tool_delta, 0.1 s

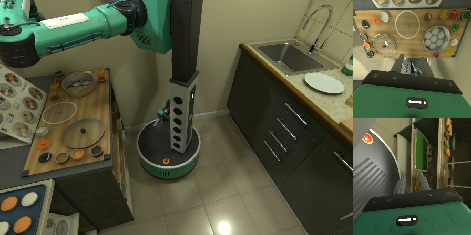R -138 1094 983, -55 55 -63, -47 -83 -31, 34. L -609 391 858, -1 100 -1, -7 1 100, 46. Base. Camera 1613, 1 71 70, 100 -2 0

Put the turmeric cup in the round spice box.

R500500500 L514515522500500501513 B500500500
